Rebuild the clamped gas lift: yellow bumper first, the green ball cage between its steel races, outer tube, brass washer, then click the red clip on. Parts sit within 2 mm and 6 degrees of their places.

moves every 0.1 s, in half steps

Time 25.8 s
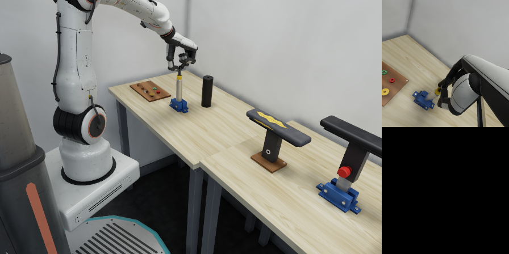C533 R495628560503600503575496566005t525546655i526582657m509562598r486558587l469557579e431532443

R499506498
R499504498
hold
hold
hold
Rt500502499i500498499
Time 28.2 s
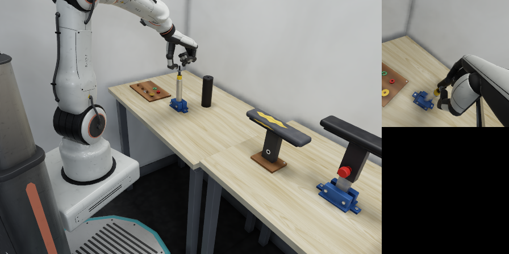C533 R495624560503600503575495566011t524543654i525590656m509562605r486557594l470555584e430532442

R496462506
R487478517
R473504534
R461526553500502500500
R451542563
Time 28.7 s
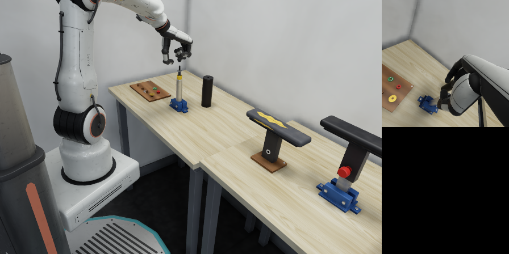C533 R488624569503600503576496565012t524543655i525590656m509562605r486557594l470555584e431532447

R448550566500502500500
R451554563
R453558562502502499500
R453562560
R454564558503502501500
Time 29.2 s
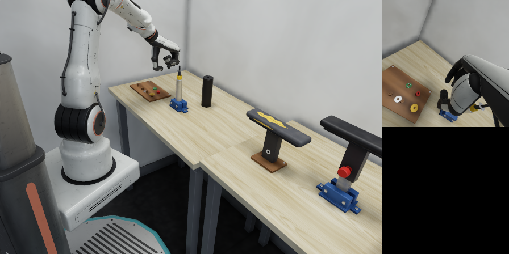C533 R475640587504600502577496564012t524543655i525590656m509562605r486557594l470555584e432538464

R454566558503502501500
R458566556502502499500
R459568554502502499500
R462572551
R469566540
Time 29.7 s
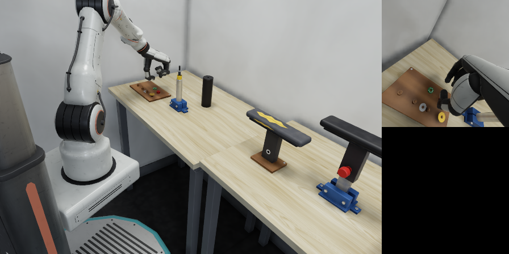C533 R463659602504600501578496562012t524543655i525590656m509562606r486557594l470555584e430549483

R479554526
R489534512
R497520503
R500508500
hold
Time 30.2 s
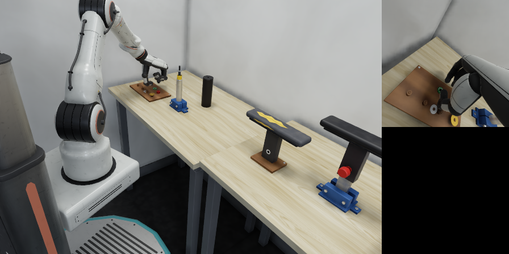C533 R461667605504600502578496562012t524543655i525590656m509562606r486557594l470555584e429554489

hold
hold
R501510496500502500500
R501522496
R499526496
R499520496
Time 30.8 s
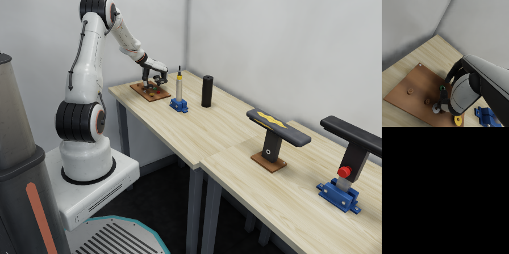C533 R461671605504600502579496562012t524543655i525590656m509562606r486557594l470555584e429555490

R499514496
R501508497
hold
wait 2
Rt500505500i500495500
hold
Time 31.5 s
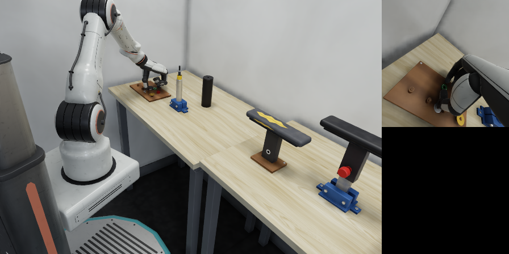C533 R461673605504600502579496562010t525544655i525589656m509562605r486557594l470555584e429556491

Rt500505500i500495500
Ri501495500
Rt500502500i501495500
R499498498t500499499i500499499
Rt500502498i500497498m500500497r500501497l500501498
